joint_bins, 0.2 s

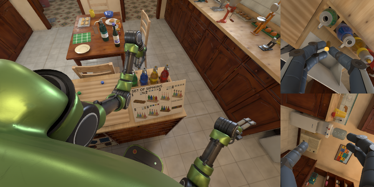R joints 9 -7 121 -34 -92 20, 513 -438 249, 64 -73 -24, 42 7 91, 80, tips 0 -49 145, 12 47 146, -12 48 146. L joints 11 33 100 16 -102 159, 629 306 315, -11 3 -99, 95 -30 -12, 2, tips 0 11 146, 12 -11 148, -12 -6 146. Torso joints 743. Base. Camera 96 31 885, 47 24 -85, 45 -89 0

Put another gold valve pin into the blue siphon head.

128 128 128 128 128 128 163 128 128 128 128 128 128 128 128 128 120 139 104 125 141 127 0 128 127 127 128 128 127 128 128 128 128 128 128 128
